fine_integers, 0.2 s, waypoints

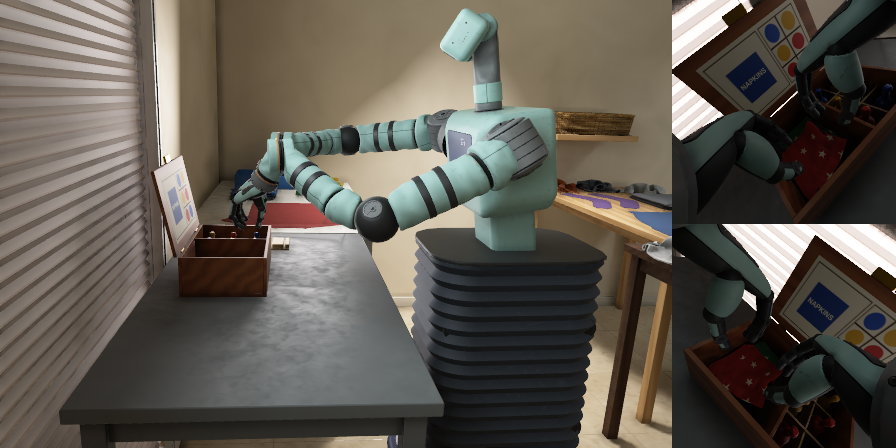R 616 -93 167, -10 23 -97, 98 18 -6, 26, tips 13 20 105, 18 58 105, 3 58 105. L 617 -18 167, -11 -22 -97, -98 18 7, 25, tips 13 -21 104, 18 -58 105, 4 -58 105. Base. Camera 516 1252 478, -8 -97 -24, -100 8 3
61643,-9325,16726,-18661,-22327,-1572,2555,1276,2007,10475,1787,5812,10508,342,5832,10524,61654,-1762,16681,18716,-22275,1504,2481,1294,-2061,10432,1805,-5803,10508,370,-5801,10537,0,0,0

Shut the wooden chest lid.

61418,-9326,16858,-18661,-22329,-1570,2547,1277,2018,10475,1790,5805,10510,349,5877,10530,61425,-1759,16810,18715,-22276,1506,2527,1303,-1984,10413,1808,-5791,10504,373,-5808,10534,1128,-2,0
